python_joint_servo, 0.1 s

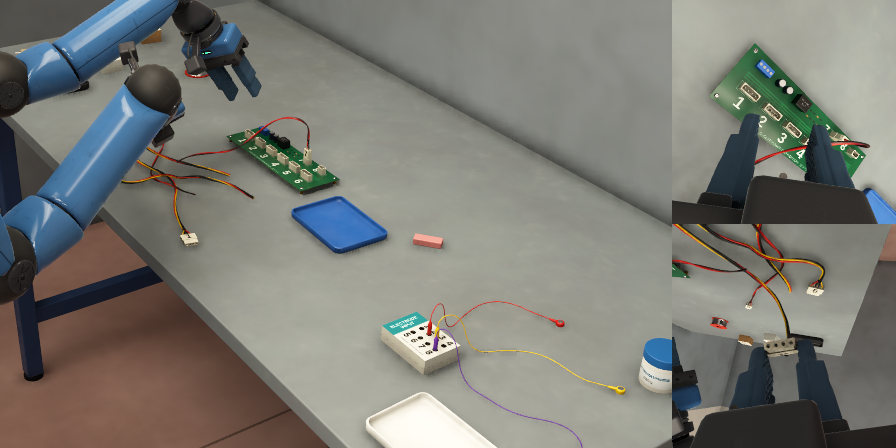R joints -30 20 99 35 -79 114, 519 179 139, 20 76 -61, -94 -3 -34, 22. L joints 9 36 78 5 -83 34, 736 300 119, 51 -1 -86, 57 -74 35, 38. Torso joints 664. Camera 42 -1247 859, 43 74 -51, 88 -48 4
right.servo_j([-0.517, 0.343, 1.721, 0.616, -1.376, 1.994])
right.gripper.move(0.022)
left.servo_j([0.159, 0.629, 1.361, 0.092, -1.457, 0.592])
left.gripper.move(0.038)
torso.move(0.664)

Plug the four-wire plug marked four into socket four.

right.servo_j([-0.488, 0.398, 1.661, 0.727, -1.427, 1.701])
right.gripper.move(0.000)
left.servo_j([0.190, 0.640, 1.381, 0.237, -1.557, 0.804])
